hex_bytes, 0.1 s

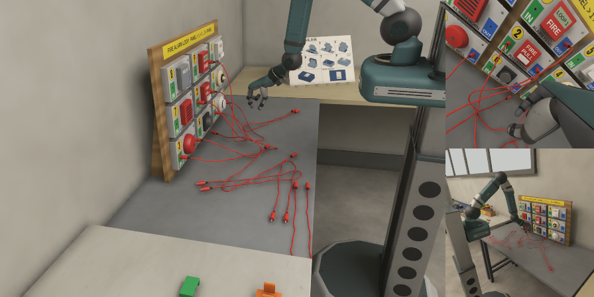R 115 481 1332, -10 99 7, -88 -12 46, 7, tips 15 31 124, 16 63 125, 6 44 75. Base. Camera 1442, -2 45 89, 100 4 0

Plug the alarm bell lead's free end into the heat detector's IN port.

8747A183D79D71468EE66800800800800800800800800800800800800
